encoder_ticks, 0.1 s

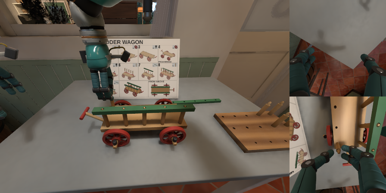R joints 102 9 -94 56 -75 75 65, 470 102 871, -6 -1 -100, -100 0 6, 18, tips 0 -18 146, 12 17 146, -12 16 146. L joints 73 83 -77 102 -88 72 -112, 439 379 881, 1 0 -100, -85 -53 0, 118, tips 0 69 145, 12 -67 147, -12 -67 147. Torso joints 480. Base. Head -3 36. Camera 196 -4 1051, 81 -4 -58, -5 -100 0
3209,2148,980,2688,1200,2901,2787,18,0,-18,146,12,17,146,-12,16,146,2876,2989,1177,3206,1042,2863,769,118,0,69,145,12,-67,147,-12,-67,147,480,0,0,2048,2015,2452

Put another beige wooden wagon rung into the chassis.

3239,2188,995,2734,1216,2922,2816,18,0,-18,146,12,18,147,-12,16,146,2876,2989,1177,3206,1041,2864,770,118,0,68,145,12,-67,147,-12,-67,147,480,0,0,2048,2014,2452
